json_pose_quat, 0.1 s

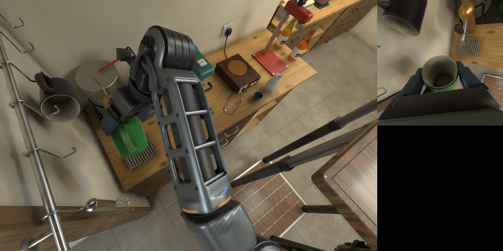R 633 -624 1357, 51 -17 -84, -85 -27 -45, 79. Camera 626 -390 1749, -29 -32 -90, -83 55 8
{"arm": {"position": [0.633, -0.624, 1.357], "rotation": [0.094, -0.752, 0.597, -0.262], "gripper": 0.079}}

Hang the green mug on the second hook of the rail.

{"arm": {"position": [0.658, -0.621, 1.393], "rotation": [0.122, -0.729, 0.626, -0.248], "gripper": 0.069}}
